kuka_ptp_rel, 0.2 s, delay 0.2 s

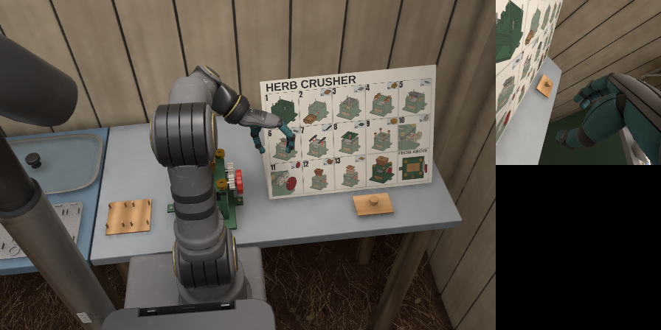R joints -1 3 -3 119 -49 83 115, 344 -150 199, -20 -21 -96, -19 -95 25, 48, tips 13 9 104, 18 69 105, 3 70 105. Torso joints 530. Base. Camera -373 -85 956, 66 0 -75, -6 -100 -5

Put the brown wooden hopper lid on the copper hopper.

PTP_REL {A1 5.68, A2 3.09, A3 -4.52, A4 -1.44, A5 0.21, A6 -9.30, A7 -4.03}
GRIP(47.8)
